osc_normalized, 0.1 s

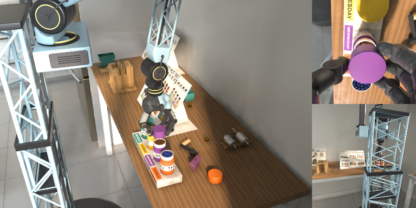R 406 -178 189, 3 1 -100, 99 16 3, 53, tips 0 -34 175, 30 27 177, 0 42 179, -30 27 176. Base. Camera 157 -1294 969, 18 85 -50, 97 -23 -3

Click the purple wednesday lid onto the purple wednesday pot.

[-0.001, 0.000, -0.050, 0.000, 0.000, 0.000, 0.50, 0.000, 0.000, 0.000, 0.000, 0.000, 0.000, 0.000, 0.000, 0.000, 0.000, 0.000, 0.000, 0.000, 0.000, 0.000]
